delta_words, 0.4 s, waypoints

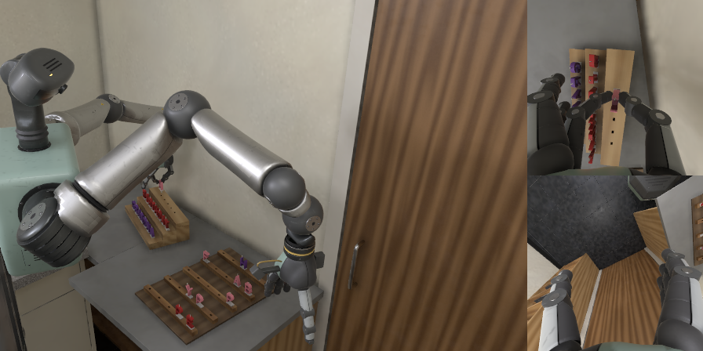R 97 709 782, 0 100 0, -40 0 92, 126, tips 0 -75 145, 23 74 147, 0 74 147, -23 74 147. L -386 985 1843, -16 98 14, 85 7 52, 5, tips 0 13 144, 23 -78 145, 0 -10 147, -23 -78 145. Base. Camera 2006, 2 45 89, 100 -5 0

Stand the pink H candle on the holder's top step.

R right 0 tipaway 0 L right 2 down 9 away 1 tipnear 1 tipleft 1 close 5t500492496i500500500m500514494r500500500 B500500500
